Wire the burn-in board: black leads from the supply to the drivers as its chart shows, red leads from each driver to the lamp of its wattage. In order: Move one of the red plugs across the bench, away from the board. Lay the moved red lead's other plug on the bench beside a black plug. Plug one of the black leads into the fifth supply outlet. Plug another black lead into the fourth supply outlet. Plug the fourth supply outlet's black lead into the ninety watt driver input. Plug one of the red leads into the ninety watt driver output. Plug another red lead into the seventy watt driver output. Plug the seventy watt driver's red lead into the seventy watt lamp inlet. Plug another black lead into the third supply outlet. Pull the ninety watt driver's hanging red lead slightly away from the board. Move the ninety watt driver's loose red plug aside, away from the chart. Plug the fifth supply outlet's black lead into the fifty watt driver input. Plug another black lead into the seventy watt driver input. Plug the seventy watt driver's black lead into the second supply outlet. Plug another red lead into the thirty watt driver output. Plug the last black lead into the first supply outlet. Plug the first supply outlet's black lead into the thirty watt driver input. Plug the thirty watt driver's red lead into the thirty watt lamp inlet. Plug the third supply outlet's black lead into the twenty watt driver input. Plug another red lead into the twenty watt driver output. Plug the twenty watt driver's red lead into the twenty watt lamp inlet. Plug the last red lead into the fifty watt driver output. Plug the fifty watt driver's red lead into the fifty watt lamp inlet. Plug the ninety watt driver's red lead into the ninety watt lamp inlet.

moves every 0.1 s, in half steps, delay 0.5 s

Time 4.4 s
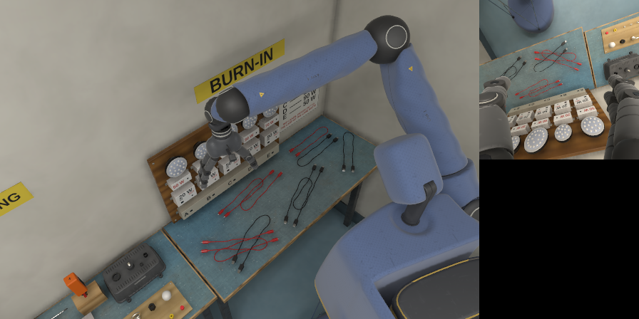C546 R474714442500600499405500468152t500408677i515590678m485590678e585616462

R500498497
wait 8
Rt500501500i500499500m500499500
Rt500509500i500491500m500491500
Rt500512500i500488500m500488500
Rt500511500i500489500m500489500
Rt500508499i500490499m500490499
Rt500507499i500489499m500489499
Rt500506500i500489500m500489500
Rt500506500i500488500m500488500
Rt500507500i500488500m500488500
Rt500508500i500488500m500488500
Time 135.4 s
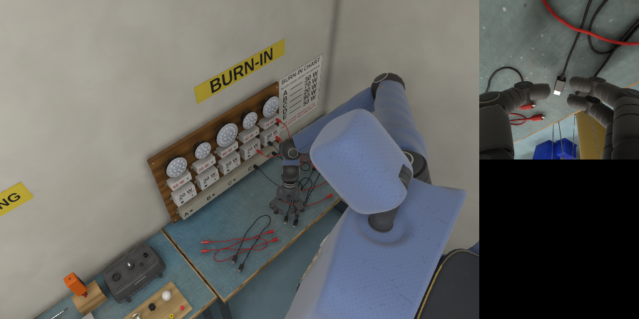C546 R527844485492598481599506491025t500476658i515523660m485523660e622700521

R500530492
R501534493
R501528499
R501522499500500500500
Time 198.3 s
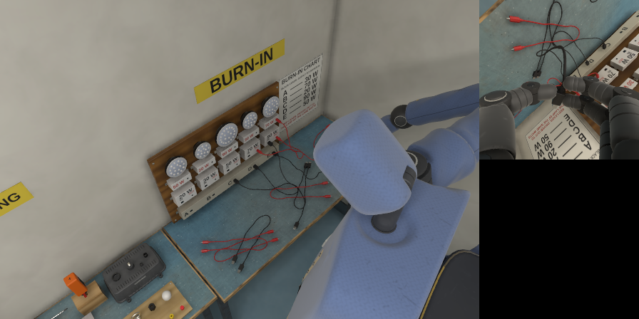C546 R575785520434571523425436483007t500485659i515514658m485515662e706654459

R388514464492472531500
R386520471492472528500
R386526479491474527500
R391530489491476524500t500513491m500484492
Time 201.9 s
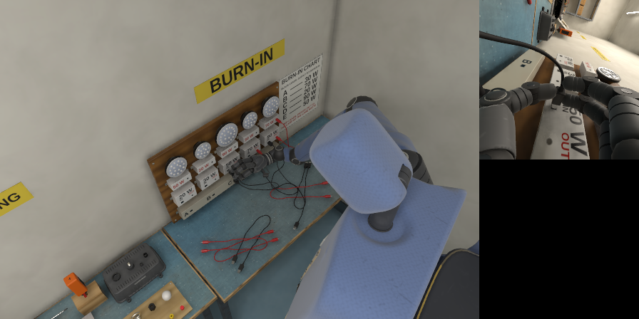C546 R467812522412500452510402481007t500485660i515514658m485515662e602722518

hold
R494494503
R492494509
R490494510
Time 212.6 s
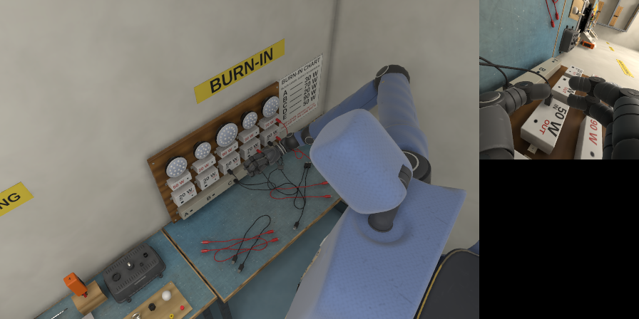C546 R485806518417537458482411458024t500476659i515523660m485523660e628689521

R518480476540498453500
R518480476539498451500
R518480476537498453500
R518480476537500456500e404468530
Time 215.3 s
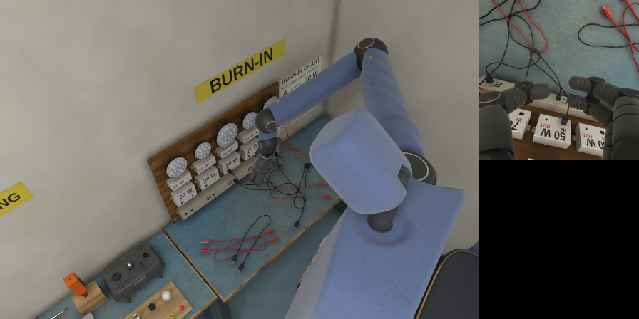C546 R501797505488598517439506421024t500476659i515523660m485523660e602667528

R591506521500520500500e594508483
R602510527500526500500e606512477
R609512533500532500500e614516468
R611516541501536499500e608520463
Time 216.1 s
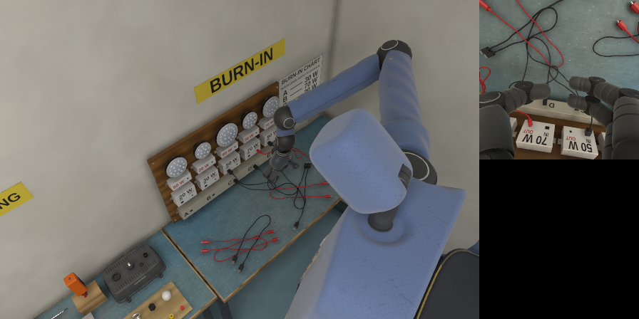C546 R525800511491598518427506432024t500476659i515523660m485523660e630670522

R580530572501542499500
R575536578501542499500
R568540585503540500500
R558546584503536500500
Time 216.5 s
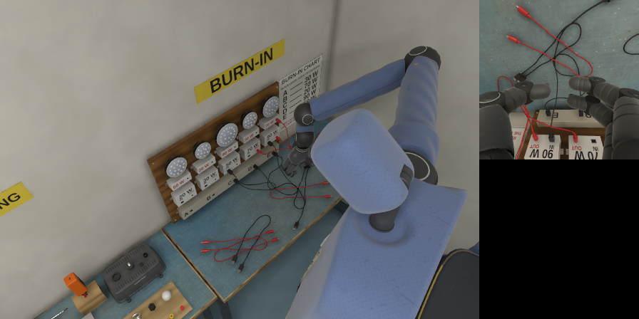C546 R547805522496598520411506456024t500476659i515523660m485523660e649673514

R545550580503534500500
R528554566501528499500
R514556552501522499500e450506526
R491558536503518500500e437508531
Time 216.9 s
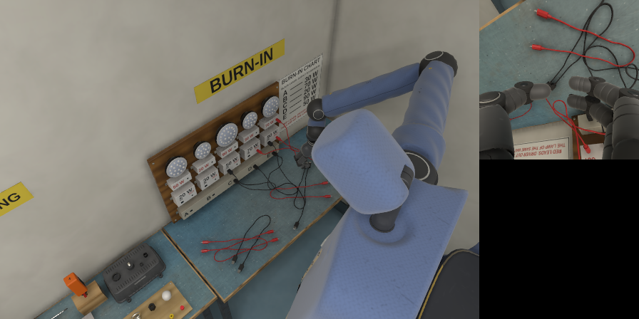C546 R564812538503598520401506484024t500476659i515523660m485523660e656675510

R476562522503516500500e428510534
R470558510501510501500e431520528
R472548506501506501500e448526519
R480534503e468528510
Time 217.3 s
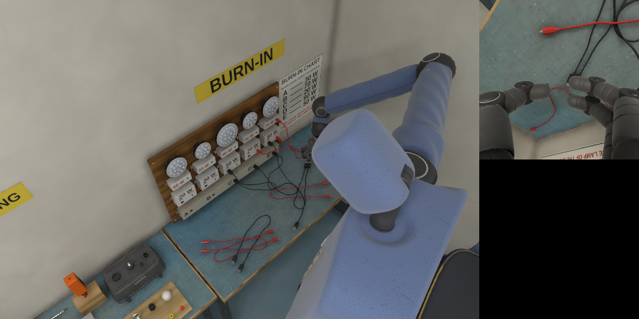C546 R573826555508598518401507508024t500476659i515523660m485523660e650677513

R489520500
R493508499
hold
hold
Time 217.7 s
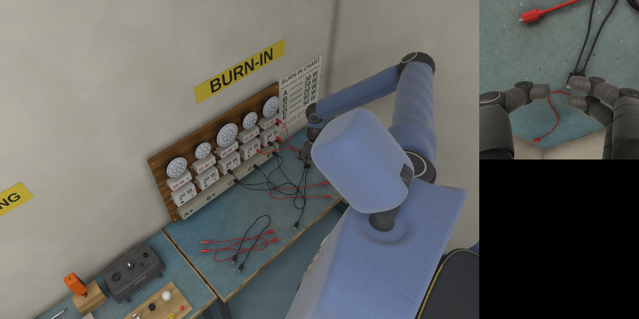C546 R569837559510598518402507517024t500476659i515523660m485523660e637680519

hold
hold
hold
R501496499
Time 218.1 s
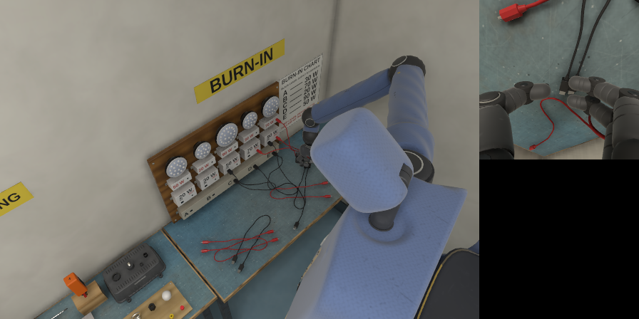C546 R566842560510598519402506517024t500476659i515523660m485523660e634682520

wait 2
R500502480486498506500
R498508465475496512500
R499522463473496513500
R499534469478498512500e499522499
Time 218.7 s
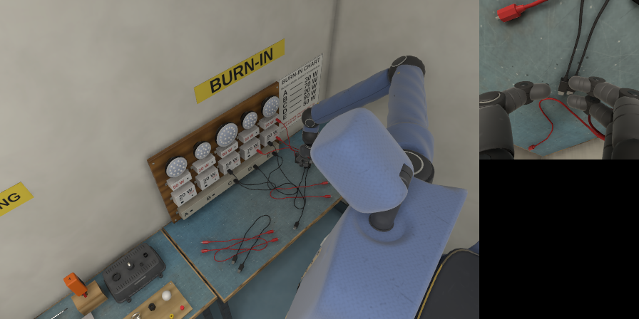C546 R566842560509598519402506517024t500476659i515523660m485523660e634682520

R500536480e492530500
R500528492494500503500e486522503
R500514494
R504506496
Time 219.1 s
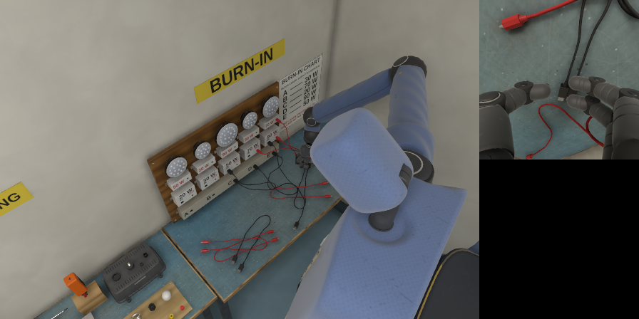C546 R565844554503600506401502515024t500476659i515523660m485523660e636683519

R511498494
R520498491
R528498488
R529498487
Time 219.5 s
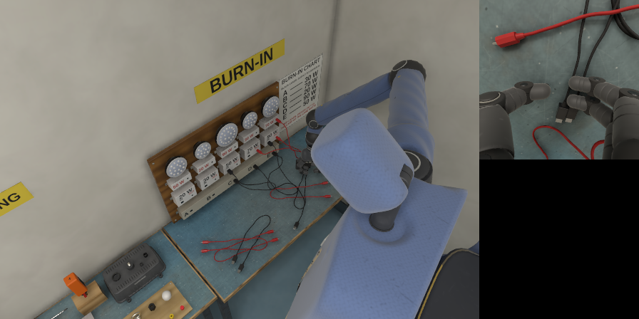C546 R565851552500600500401500514024t500476659i515523660m485523660e635687519

R529496487m500499500
R525494488
R515486493
R503476497
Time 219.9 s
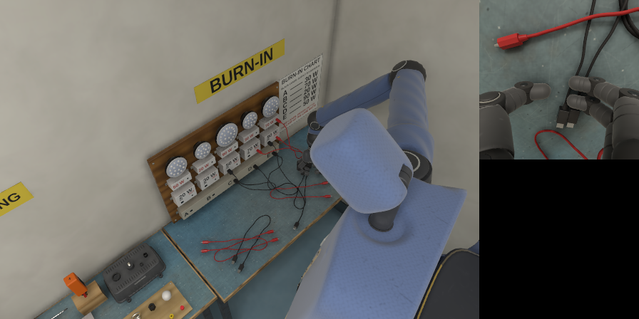C546 R568851551500600500401500514024t500476659i515523660m485523660e638686518

R496472504504502499500
R495474514510504496500
R493476524515508493500
R492478531520510488500
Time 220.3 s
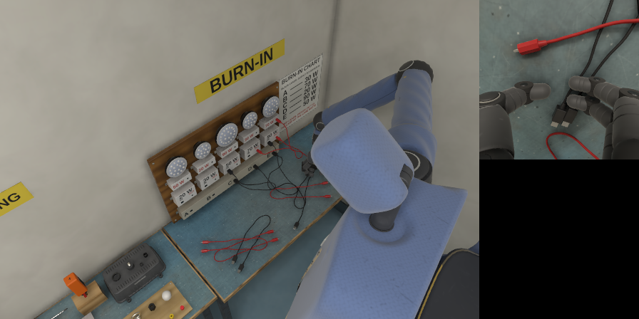C546 R574850549500600500401500514024t500476659i515523660m485522660e642685516

R491482533522510488500m500501500
R492488528521508490500
R496494516
R499496504
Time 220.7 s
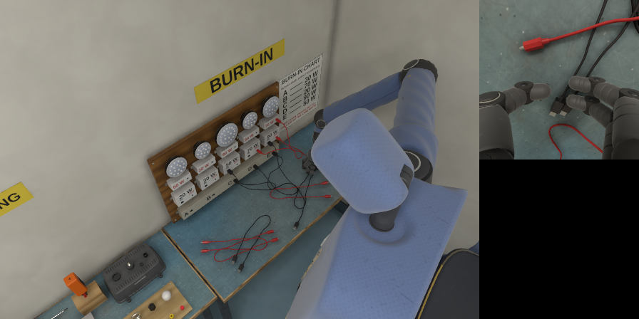C546 R573845552503600506402502517024t500476659i515523660m485522660e643684516

R501496499501502499500
hold
hold
R498504465483506512500
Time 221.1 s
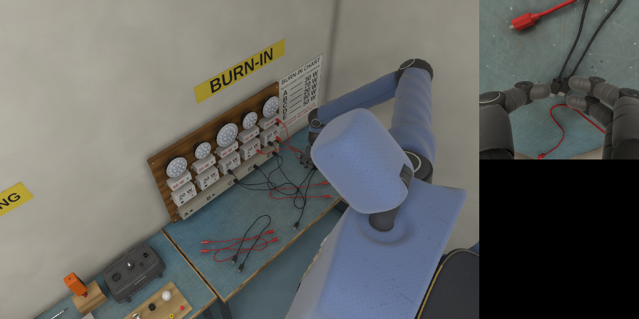C546 R572844559510598517403505523024t500476659i515523660m485523660e639685517

R497510434465512522500
R500516428462514525500e522496491
R498522445469510520500e506504497
R498526468479506513500
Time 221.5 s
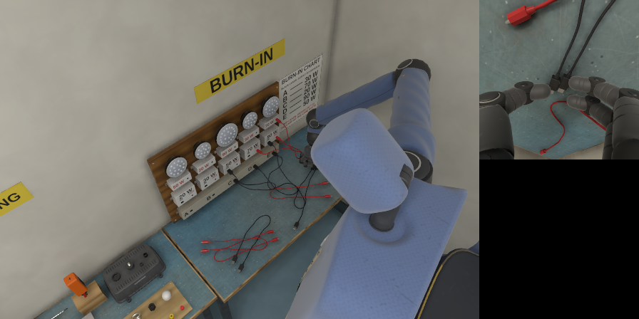C546 R572843559511598518403506524024t500476659i515523660m485523660e639685518

R500524486
R503518494
R504510496
R510502493
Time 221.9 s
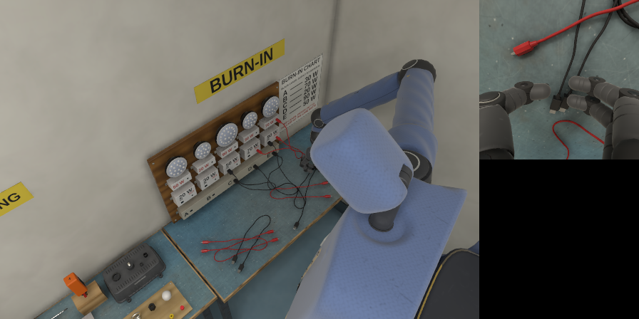C546 R571847547498600498405499531024t500476659i515523660m485523660e643684516

R515498490
R520498486m500499500
R522498483
R521498484
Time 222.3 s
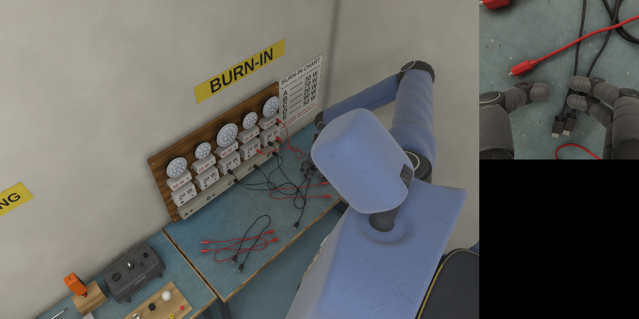C546 R570852545495599491405498532024t500476659i515523660m485523660e642686516

R517496488m500499501
R510486493
R501474499
R500468508507502496500
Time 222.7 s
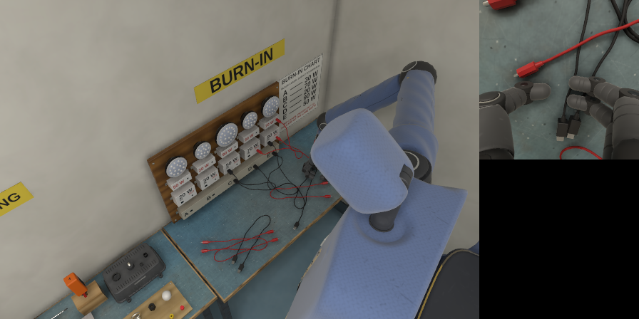C546 R573852543494599491405497532024t500476659i515523660m485523660e645686515

R505470518514502491500
R509472531521502484500m500501499
R513476544528504480500
R514484546529506478500
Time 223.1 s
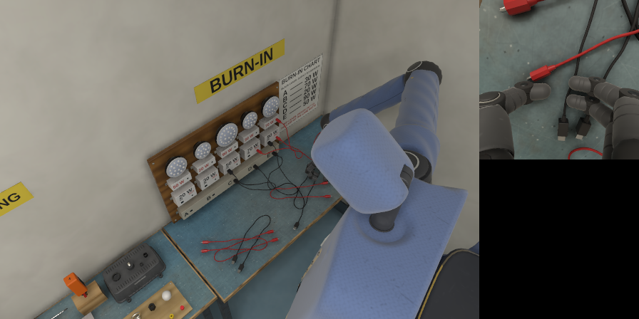C546 R576850541494599491405497532024t500476659i515523660m485522661e648684513

R513490538525504480500
R507494521515502487500
hold
R501496499
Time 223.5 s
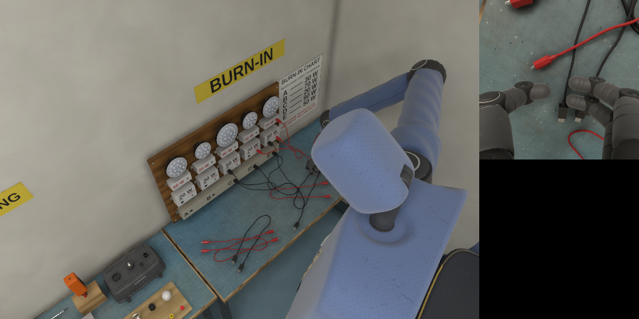C546 R578845547502600502406501534024t500476659i515523660m485522660e648683513

hold
hold
hold
hold
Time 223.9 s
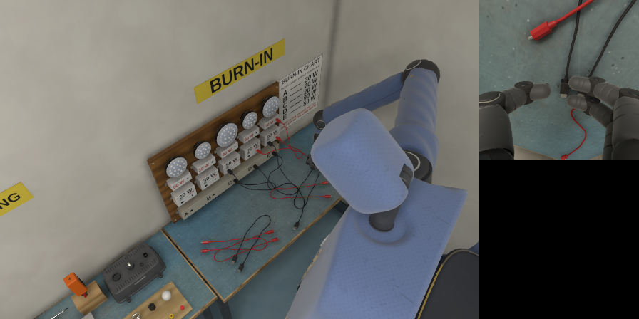C546 R581844554513598516407506537024t500476659i515523660m485523660e645684515

R499498496
Re490500504
hold
hold
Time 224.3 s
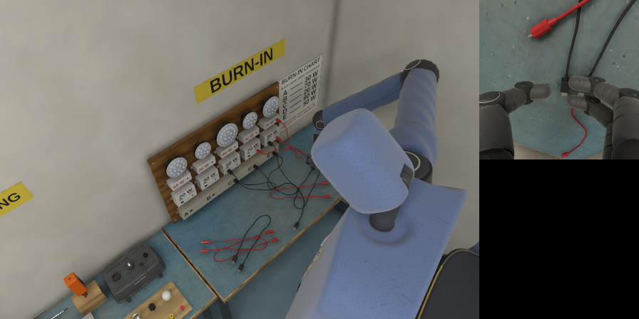C546 R580844554513598516407506537024t500476659i515523660m485523660e645684515

hold
R499504499501488501500
R497512500501476501500
R499516499500474500500
R499516499500478500500
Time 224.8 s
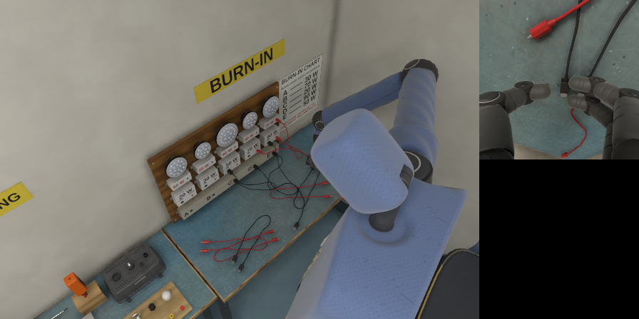C546 R580844554513598516407507537024t500476659i515523660m485523660e644684516

R500516497
R500516497501496501500
R500508497
R506502497
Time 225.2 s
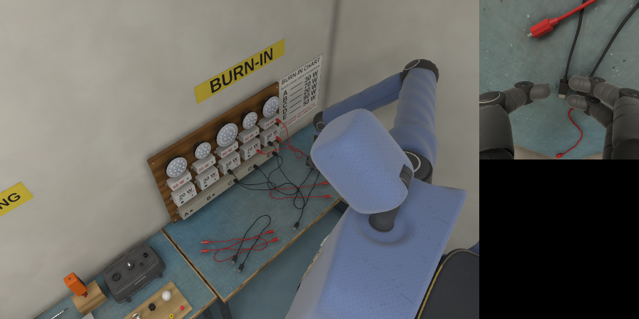C546 R580846555511598518403506525024t500476659i515523660m485523660e644684515

R520500491500500500500m500501502
R531500485
R534498485
R527496487
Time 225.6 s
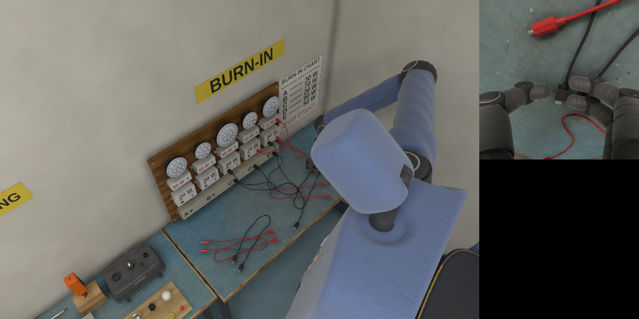C546 R580850555510598519402506519024t500476659i515523660m485522659e643686516

R511498494
R496500501
R489502506m500499499
R492506503
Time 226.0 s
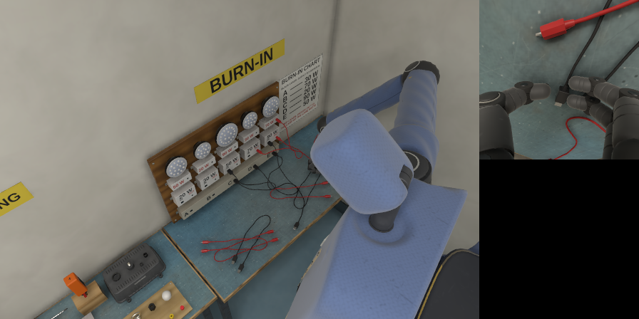C546 R584850553509598519402506519025t500476659i515523660m485523661e647685514

R497510500e480504509
R501512499
Ri500503503
R506508497i500504505
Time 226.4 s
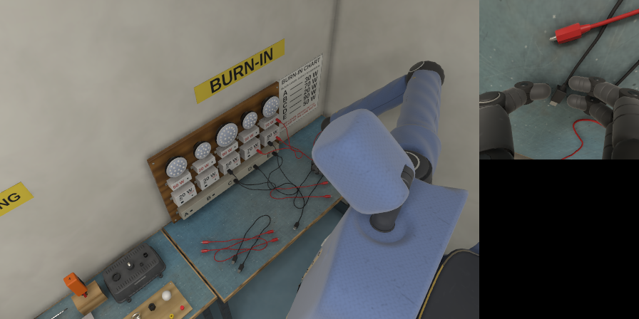C546 R585851553510598519402506519024t500476659i515523660m485523661e647685514

Ri500505505
Ri500506506
Rt500505499i500502505m500496500
R506502497i500500504
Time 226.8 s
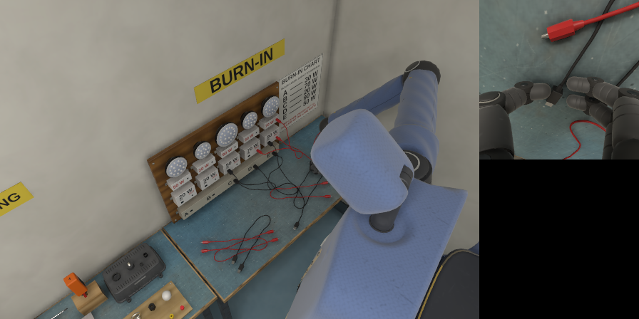C546 R584852553509598519402505519022t500476659i515520656m485523660e646685515

R507496496t500505500i500499504m500496501
R507502496t500504500i500498503m500495500
R506510497i500497502m500495500
R506512497t500503500i500497502m500495500
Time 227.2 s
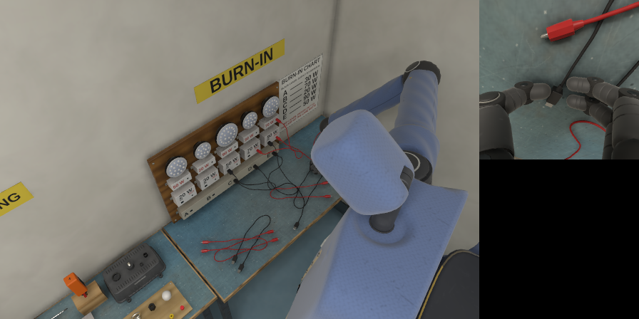C546 R584852553508598518402505519022t500476659i515520656m485522660e646685515

Rt500498500m500501500
Ri500498503m500501500
hold
hold
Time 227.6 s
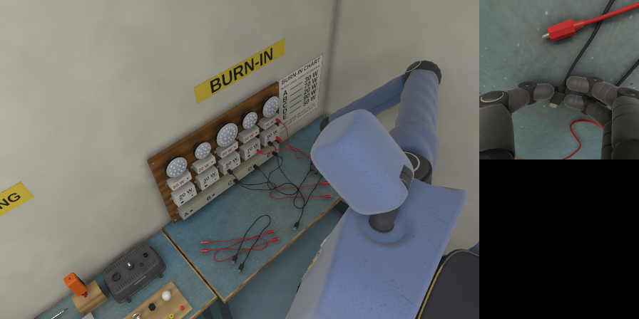C546 R584852553508598519402505519013t500482659i515518658m485517660e646685514

R510506496t500501500i500503503
R511502497t500505498i500500501m500496498
R511498500t500510495i500496499m500492496
R513492507t500513492i500491497m500489494
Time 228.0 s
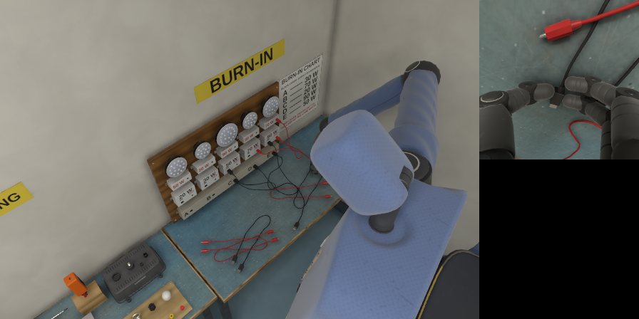C546 R583852553508598518402504520014t500480659i515517657m485517660e646685515

R513476518t500513492i500491497m500489494
R516456529t500512494i500493498m500489495
R526442548t500508496i500498500m500491497
R539438563t500506498i500500501m500493498
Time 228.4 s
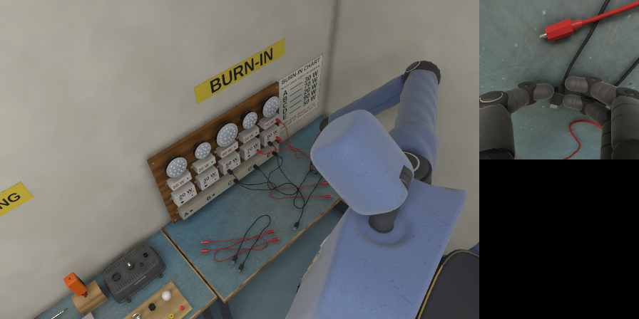C546 R585852553509598518402505519011t500483658i515517657m485516660e646685514

R549440578t500507496i500498500m500491497
R555444587t500506497i500498500m500492497
R554448585
R548452574
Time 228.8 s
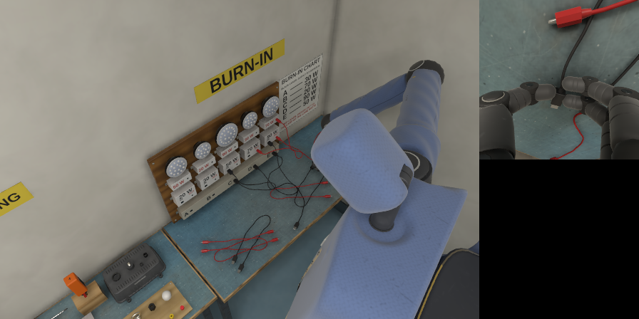C546 R587846559509598519402505519008t500484658i515513657m485516660e651683512

R541448562
R538440556
R532434548
R532426545
